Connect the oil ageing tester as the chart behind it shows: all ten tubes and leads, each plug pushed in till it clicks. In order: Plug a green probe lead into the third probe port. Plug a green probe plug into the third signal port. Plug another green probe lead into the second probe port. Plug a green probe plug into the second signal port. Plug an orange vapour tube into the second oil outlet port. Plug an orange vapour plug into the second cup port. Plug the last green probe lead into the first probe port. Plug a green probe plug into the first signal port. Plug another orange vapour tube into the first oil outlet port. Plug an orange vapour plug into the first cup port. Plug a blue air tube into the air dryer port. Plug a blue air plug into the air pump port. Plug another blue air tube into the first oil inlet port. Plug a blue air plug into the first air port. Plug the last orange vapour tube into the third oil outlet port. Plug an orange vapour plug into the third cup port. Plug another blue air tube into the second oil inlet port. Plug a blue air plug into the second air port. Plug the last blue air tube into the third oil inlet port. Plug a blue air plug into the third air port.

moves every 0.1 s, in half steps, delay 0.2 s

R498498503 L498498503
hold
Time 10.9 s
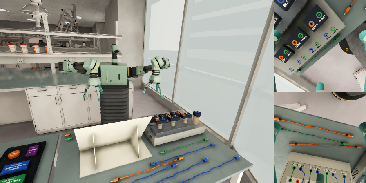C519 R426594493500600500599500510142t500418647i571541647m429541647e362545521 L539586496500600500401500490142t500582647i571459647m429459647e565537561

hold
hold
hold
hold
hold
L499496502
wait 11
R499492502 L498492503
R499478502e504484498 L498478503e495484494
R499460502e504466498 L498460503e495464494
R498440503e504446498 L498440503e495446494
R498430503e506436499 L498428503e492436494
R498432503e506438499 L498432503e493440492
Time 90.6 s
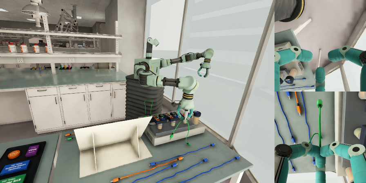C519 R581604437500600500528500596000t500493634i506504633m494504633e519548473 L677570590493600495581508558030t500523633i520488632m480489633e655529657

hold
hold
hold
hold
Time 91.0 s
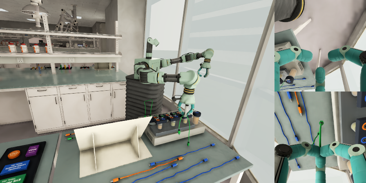C519 R581599437500600500532500595000t500493634i506504633m494504633e519546473 L677570590493600495581508558030t500523633i520488632m480489633e655529657

hold
hold
R501496506
hold
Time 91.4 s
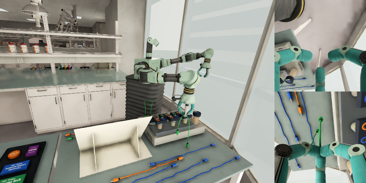C519 R581599437500600500531500595000t500493634i506504633m494504633e520546473 L677570590493600495581508558030t500523633i520488632m480489633e655529657

hold
hold
hold
hold
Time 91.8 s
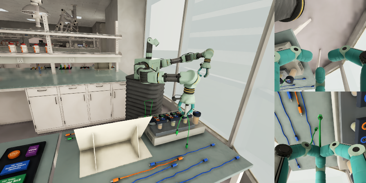C519 R581599437500600500531500595000t500493634i506504633m494504633e520546473 L677570590493600495581508558030t500523633i520488632m480489633e655529657

hold
R499482504 L486496499499498502500t500505500i505498500m496497500
R499468504500502500500 L470492492495496504500
R500456507501502498500 L442486483490492510500i504498500
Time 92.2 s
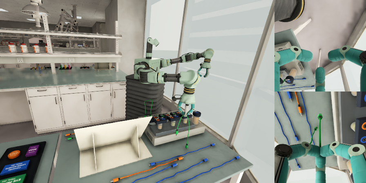C519 R581599437500600500531500595000t500493634i506504633m494504633e520546473 L677570590493600495581508558030t500523633i520488633m480489633e655529657

R500450513504504498500 L418480475485488513500
R502430524504504498500 L397476466484486518500m499500500
R503410535507506498500 L387474463483484519500
R505384549508506496500 L382474460481484521500
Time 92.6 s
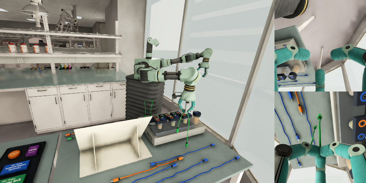C519 R581592438501600502533498594000t500493634i506504633m494504633e520542473 L666568586488599488577517562040t500528633i524486633m476486633e656532658

R506372560509508495500 L382474460480484520500
R510368576512510494500 L382474460480484520500
R513372588512510494500 L382474460480484520500
R515384602515512494500 L381474461481484521500
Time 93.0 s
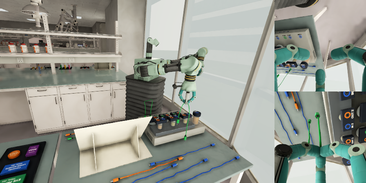C519 R583573447504600506537493593000t500493634i506504633m494504633e519533475 L647564578479595477569531566040t500528633i524486633m476486633e657538656

R516394613516512492500 L381476461481484521500
R517404622516512492500 L384476461481484521500
R516410626516512492500 L390476463481484521500
R518414630516512492500 L411480472485488516500
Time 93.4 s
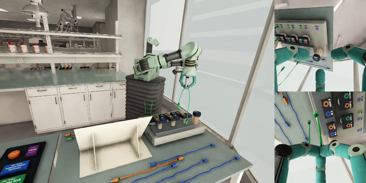C519 R585557461508599513542485590000t500493634i506504633m494504633e519525476 L630560572473590466560543568040t500528633i524486633m476486633e658545650

R518414630516512492500 L436484481489492511500
R520414631516512492500 L465490490492496507500
R517416632516512492500e530474513
R519416633516510492500
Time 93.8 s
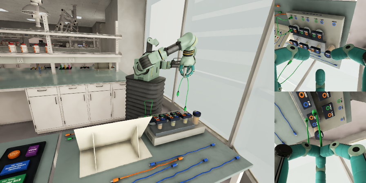C519 R588544481513597520547476585000t500493634i506504633m494504633e521522478 L616557567468585458551553568040t500528633i524486633m476486633e657549643

R517416632516510492500 L498498503
R518416630515510494500
R518416630512510494500
R518422630512508494500
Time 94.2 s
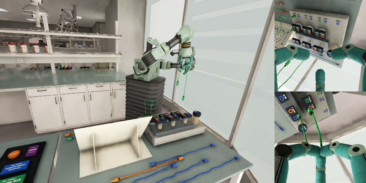C519 R592530502519594527551467580000t500493634i506504633m494504633e527518480 L615557566467584456550555567040t500528633i524486633m476486633e657549643

R519428633509506495500
R519444633508506496500
R519458633507504498500
R517470629507504498500
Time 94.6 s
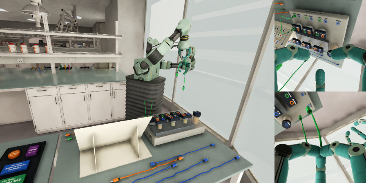C519 R595518523523592531553461575000t500493634i506504633m494504633e537513486 L615557566467584456550555567040t500528633i524486633m476486633e657549643

R518478625
R515486615
R515492605
R512496593
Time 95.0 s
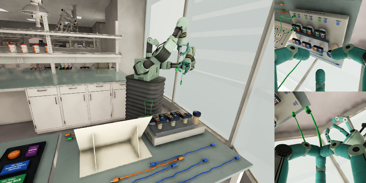C519 R598513543525591533554459573000t500493634i506504633m494504633e550511493 L615557566467584456550555567040t500528633i524486633m476486633e657549643

R509496580e560500541
R508498565
R505498552
R503498535
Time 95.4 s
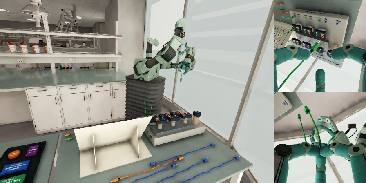C519 R600513558525591534554458573000t500493634i506504633m494504633e560510499 L615557566467584456550555567040t500528633i524486633m476486633e657549643

R502498524
R497498513
hold
hold
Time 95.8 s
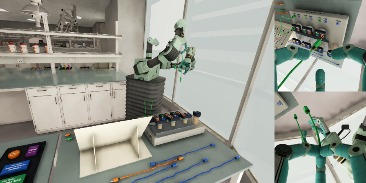C519 R602513564525591534554458573000t500493634i506504633m494504633e563510502 L615557566467584456550555567040t500528633i524486633m476486633e657549643

hold
hold
hold
R497498500 L498498503
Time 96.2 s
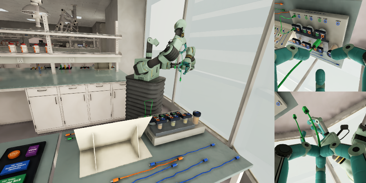C519 R601513564525591534554458573000t500493634i506504633m494504633e563510502 L615557566467584456550555567040t500528633i524486633m476486633e657549643

R496498499
hold
L499498502
hold
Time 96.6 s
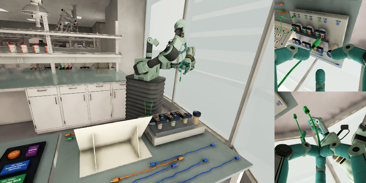C519 R601513564525591534554458573000t500493634i506504633m494504633e563510502 L615557567467584456550555567040t500528633i524486633m476486633e657549643

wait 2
L491504495503500500500
L484512488507500498500
L474528472511500496500e493504457
L465542460514498495500e488508437
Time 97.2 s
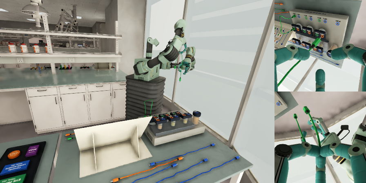C519 R601513564525591534554458573000t500493634i506504633m494504633e563510502 L615558566467584457550554568040t500528633i524486633m476486633e657549642

L461550455514498495500
L462552458512500494500
L467548467508500496500
L474542475
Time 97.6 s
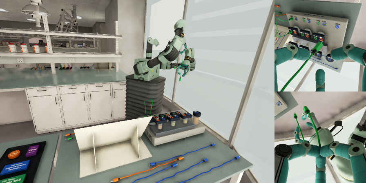C519 R601513564525591534554458573000t500493634i506504633m494504633e563510502 L610564560470588463551548571040t500528633i524486633m476486633e655551633

L481532483
L486522489
hold
hold
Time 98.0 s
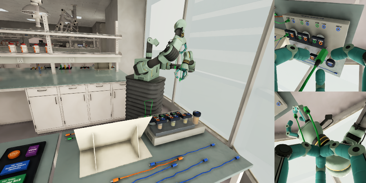C519 R601513564525591534554458573000t500493634i506504633m494504633e563510502 L606571556471589465552545573040t500528633i524486633m476486633e654554628

L497500500
hold
hold
hold
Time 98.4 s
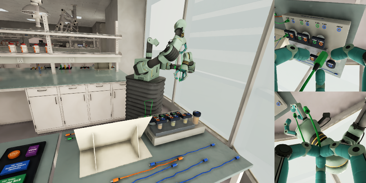C519 R601513564525591534554458573000t500493634i506504633m494504633e563510502 L606573555471589465552545573040t500528633i524486633m476486633e654555628

hold
L495494504t500494500i496502500m505503500
L492492507
Li496502500
